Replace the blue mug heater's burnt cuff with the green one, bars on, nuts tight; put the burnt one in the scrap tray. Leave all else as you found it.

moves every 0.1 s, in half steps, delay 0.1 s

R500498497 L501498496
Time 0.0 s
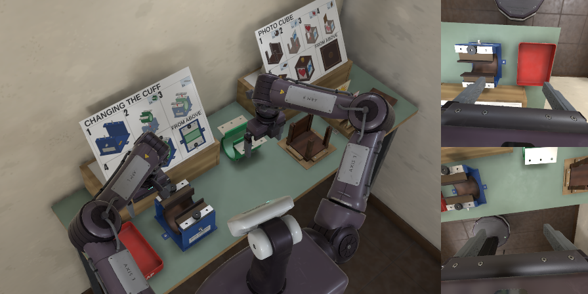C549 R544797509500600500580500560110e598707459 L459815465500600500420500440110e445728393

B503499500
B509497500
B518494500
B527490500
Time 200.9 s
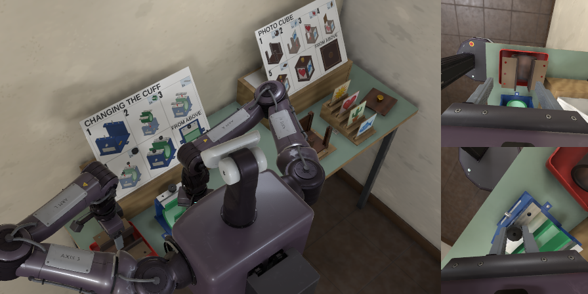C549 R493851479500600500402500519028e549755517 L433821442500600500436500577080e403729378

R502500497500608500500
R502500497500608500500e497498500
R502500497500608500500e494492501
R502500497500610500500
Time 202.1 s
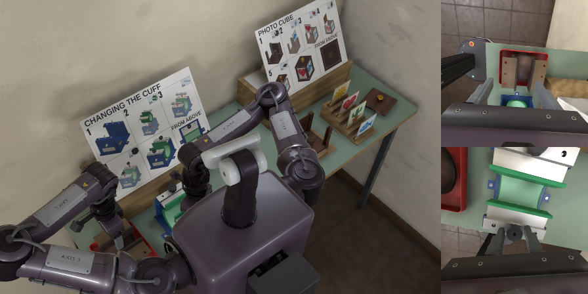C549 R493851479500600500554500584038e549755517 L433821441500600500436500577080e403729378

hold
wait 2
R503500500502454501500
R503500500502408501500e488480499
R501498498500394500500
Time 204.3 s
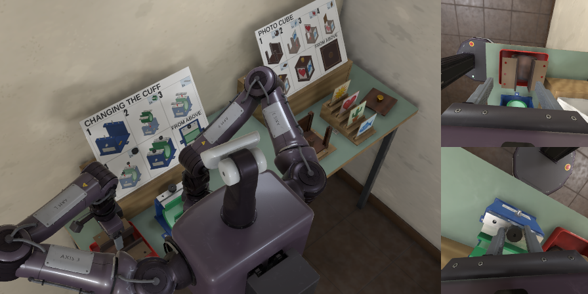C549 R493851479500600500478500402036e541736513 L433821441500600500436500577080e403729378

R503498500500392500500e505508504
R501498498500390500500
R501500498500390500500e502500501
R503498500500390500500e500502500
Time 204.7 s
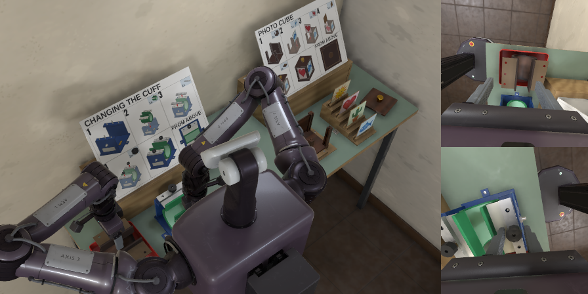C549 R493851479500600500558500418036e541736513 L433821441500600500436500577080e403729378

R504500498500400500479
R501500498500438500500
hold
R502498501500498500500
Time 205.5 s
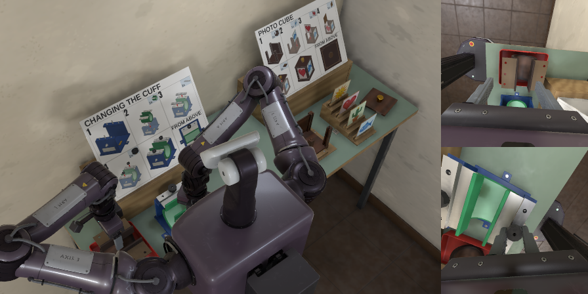C549 R493851479500600500595500468028e541736513 L433821441500600500436500577080e403729378

R504498501500606500500
R506498499500606500500e508522506
R506498499500606500500
R506498499500604500500
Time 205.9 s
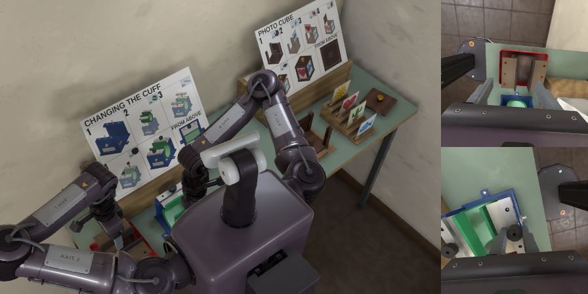C549 R493851479500600500537500407028e543742515 L433821441500600500436500577080e403728378

R506498499500604500500
R506498499500604500500e508518503
R504498498500606500500
R504498498500606500500
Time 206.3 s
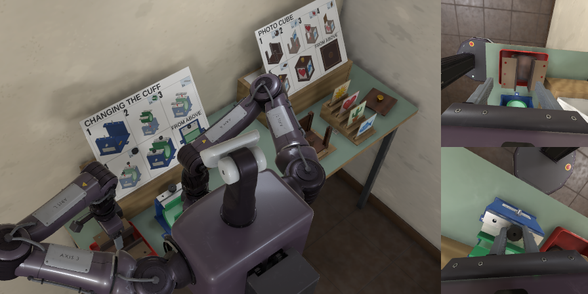C549 R493851479500600500459500409028e545747516 L433821441500600500436500577080e403728378

R505498496500606500500
R505498496500604500500
R505498496500604500500e508520503
R505498496500604500500
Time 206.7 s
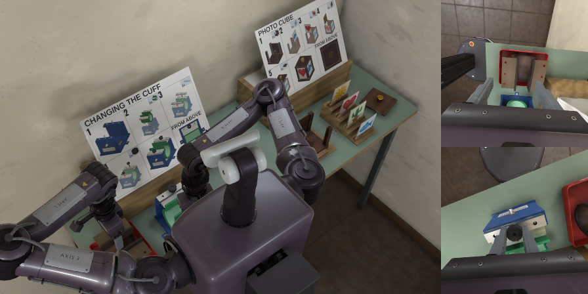C549 R493851479500600500406500467028e548752517 L433821442500600500436500577080e403728378

R502500497500604500500e506518502
R502500497500604500500e497498500
R502500497502602501500e497492500 Le501498506
R502500497502594501500
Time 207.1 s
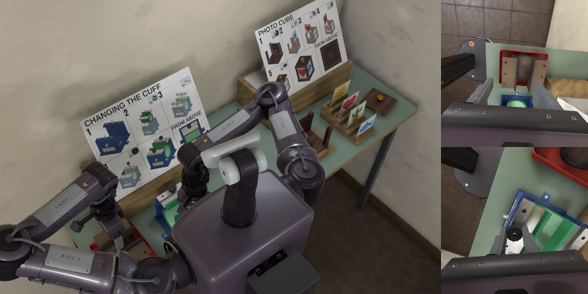C549 R493851479500600500411500545028e549754517 L433821442500600500436500577080e403729378

R502500497500582500500e504512501
R502498497500568500500e496492499 Le498504503
R502500497502554501500e491486498
R502498497502542501500
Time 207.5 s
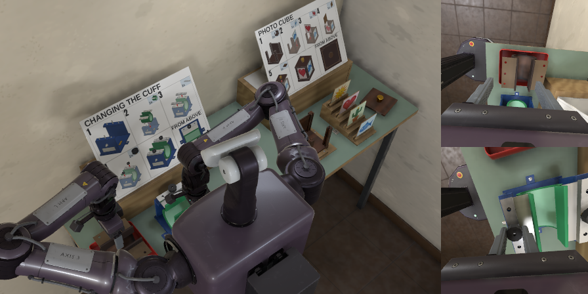C549 R493851479500600500449500586028e549754517 L433821442500600500436500577080e403728378

R501498498500532500500
R501498498500520500500
hold
hold
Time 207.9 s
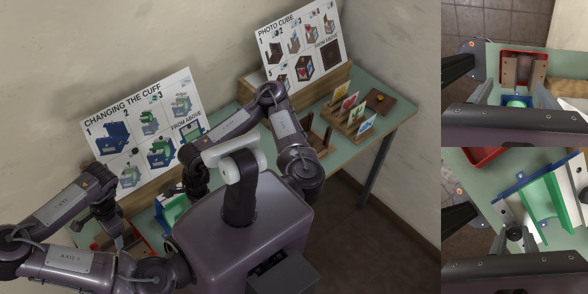C549 R493851479500600500473500596028e549754517 L433821442500600500436500577080e403729378

R501498498500504500511
hold
hold
hold
hold
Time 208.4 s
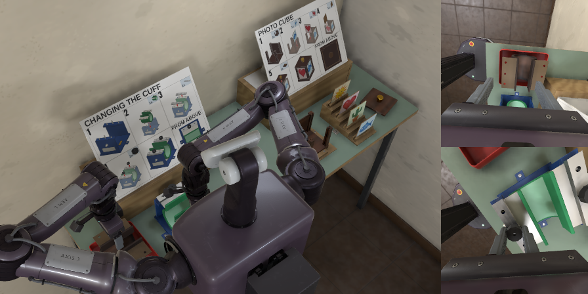C549 R493851479500600500475500597033e549754517 L433821442500600500436500577080e403729378

hold
hold
hold
R503488500
R504474498
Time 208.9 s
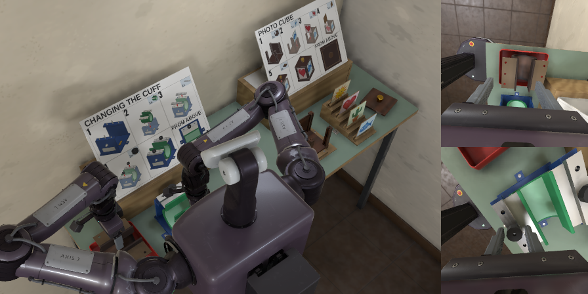C549 R493851479500600500476500597039e549754517 L433821441500600500436500577080e403729378

R503454500e503456500
R506438502500500500540e508436499
R516440509500500500540e520440497
R530452520500500500540e537448498
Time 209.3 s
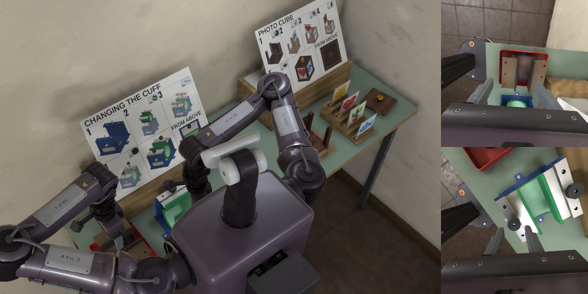C549 R493842479500600500476500597039e550746517 L433821442500600500436500577080e403729378

R551466536500500500540e566464500
R569474548500500500537e593482500
R579478555e606494495
R582478560
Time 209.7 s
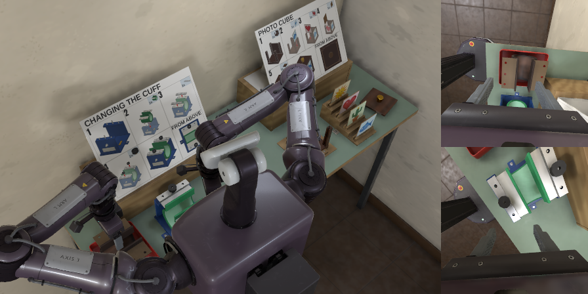C549 R505833488500600500476500597078e565737517 L433821441500600500436500577080e403729378

R585478560
R585478560
R582478560
R581478559
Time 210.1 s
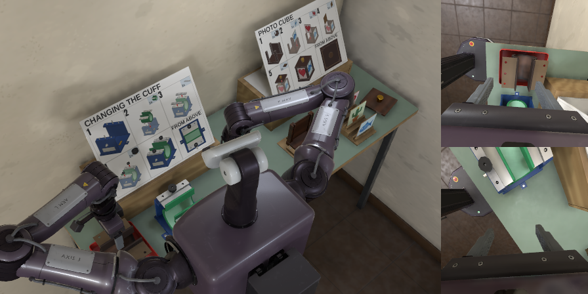C549 R524828502499600500476500597080e592739512 L433821442500600500436500577080e403729378

R575480554e571514459
R563482546e549502465
R541486531e530494477
R525492517e514494488
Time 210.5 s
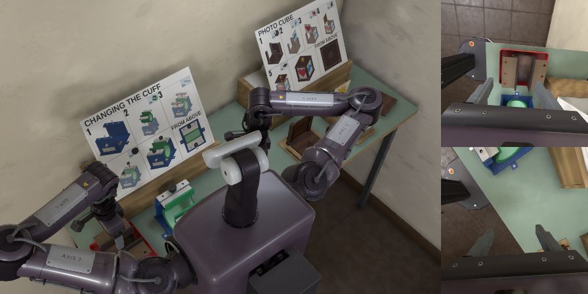C549 R539824513499600500476500597080e609743502 L433821442500600500436500577080e403729378

R512496507e504490495
Re496496502
hold
hold
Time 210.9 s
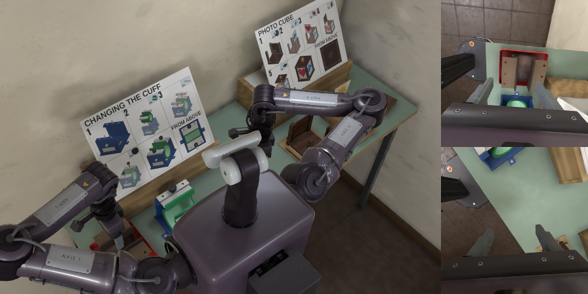C549 R541823515500600500476500597080e612743500 L433821442500600500436500577080e403729378

hold
hold
R500498497
hold
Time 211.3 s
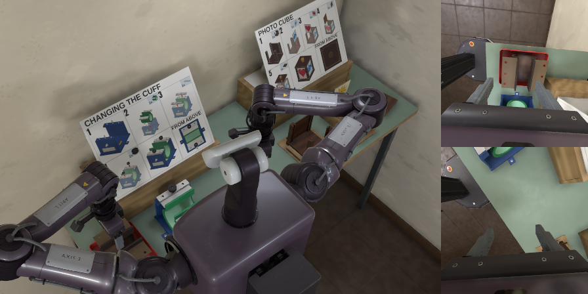C549 R541823515500600500476500597080e612743501 L433821442500600500436500577080e403729378

hold
hold
hold
hold
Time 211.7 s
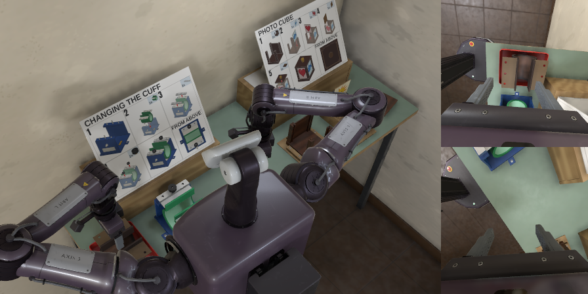C549 R541823515500600500476500597080e612743501 L433821442500600500436500577080e403729378

done
